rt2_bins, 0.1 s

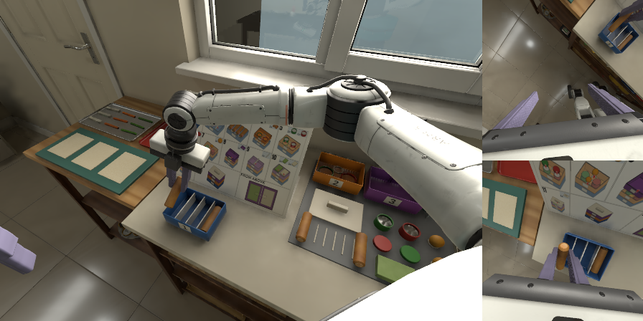R 573 -30 115, 18 19 -96, -63 -73 -26, 25. L 362 251 295, 0 0 -100, 0 -100 0, 128. Base. Head -24 44. Camera 145 -33 586, 66 -29 -70, -41 -91 0

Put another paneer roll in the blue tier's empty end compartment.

0 128 128 128 128 128 128 205 128 128 128 128 128 128 0 128 128 128 128 128
